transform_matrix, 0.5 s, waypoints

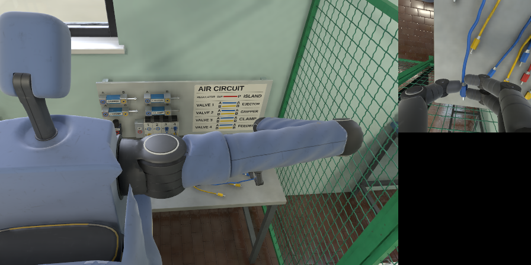R 513 -710 76, 1 -15 -99, 100 9 0, 5, tips 0 -17 159, 15 8 161, -15 13 161. Base. Camera -428 -253 1289, 73 -11 -68, -11 -99 5
matrix: -0.089 0.996 0.011 0.513 0.984 0.090 -0.152 -0.710 -0.152 -0.003 -0.988 0.076; gripper: 0.005; thumb: 0.000 -0.017 0.159; index: 0.015 0.008 0.161; middle: -0.015 0.013 0.161
base: 0.000 0.000 0.000

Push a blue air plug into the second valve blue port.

matrix: -0.359 0.930 0.077 0.520 0.905 0.368 -0.215 -0.686 -0.229 -0.007 -0.973 0.185; gripper: 0.000; thumb: 0.000 -0.009 0.155; index: 0.015 0.002 0.157; middle: -0.015 0.006 0.157
